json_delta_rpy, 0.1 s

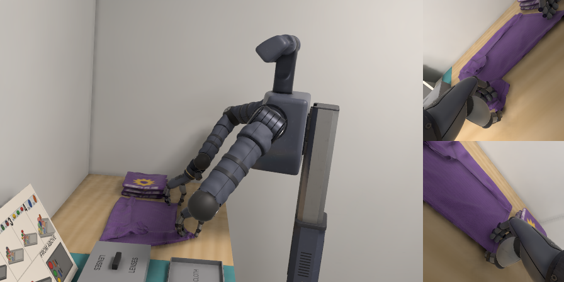R 468 -170 819, 4 -13 -99, 95 32 -1, 29, tips 15 25 124, 21 69 125, 4 69 125, -12 69 122, -28 71 110. L 314 117 819, 0 0 -100, -100 -9 0, 31, tips 14 -24 124, 21 -69 125, 4 -70 125, -12 -70 121, -28 -73 109. Base. Camera -99 1748 1536, 21 -95 -21, -97 -24 9

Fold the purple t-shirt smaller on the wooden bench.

{"right": {"position": {"x": -0.2, "y": -0.1, "z": -1.5}}, "left": {"position": {"x": 0.0, "y": 0.1, "z": -0.3}}}
